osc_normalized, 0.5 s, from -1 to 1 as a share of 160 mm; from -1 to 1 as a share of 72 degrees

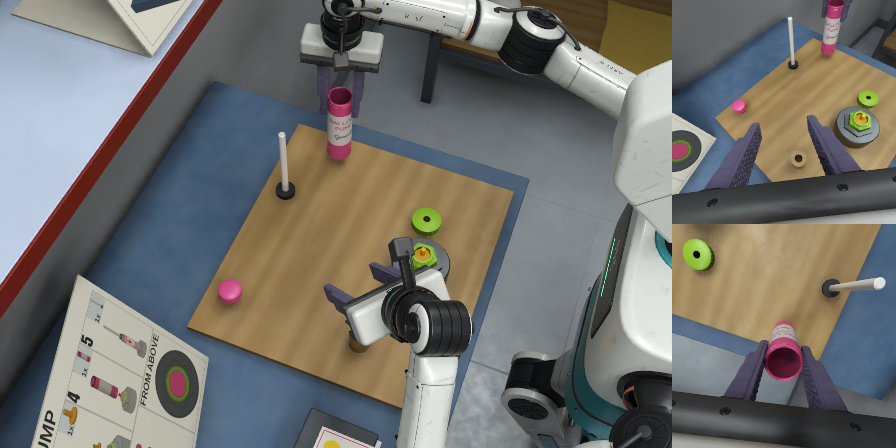R 631 -251 160, 0 0 -100, 98 19 0, 44. L 471 109 227, 54 -45 -71, -64 -77 0, 64. Base. Camera 302 650 1239, 19 -52 -84, -93 -36 1

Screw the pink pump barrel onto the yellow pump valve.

[-0.400, 0.342, 0.292, 0.002, 0.000, 0.270, 0.44, 0.000, 0.000, 0.000, 0.000, 0.000, 0.000, 0.00, 0.000, 0.000, 0.000]
